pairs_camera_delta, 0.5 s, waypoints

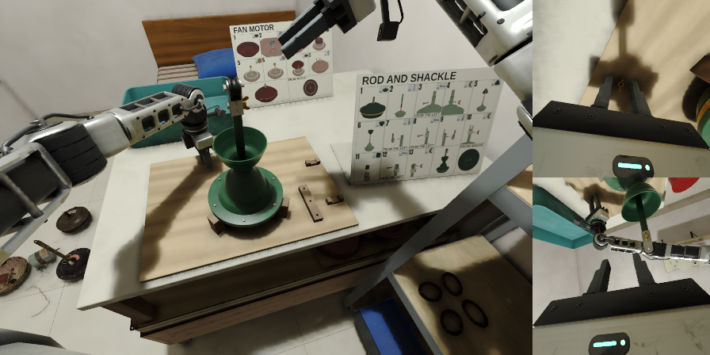R 36 -224 367, -78 44 44, 6 76 -65, 40. L -189 -54 693, 0 66 75, 56 62 -55, 30. Base. Head 8 49. Camera 513, 0 -66 -75

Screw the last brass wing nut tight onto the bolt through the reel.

R: position x=+1 y=+0 z=+0 rotation rx=-0.2 ry=+0.2 rz=+0.1 | L: position x=+0 y=+1 z=+1 rotation rx=+0.2 ry=+0.0 rz=+0.0 grip=-30 | base forward=+0 left=+0 turn_left=+0.0 | head pan=-0.1 tilt=+0.0
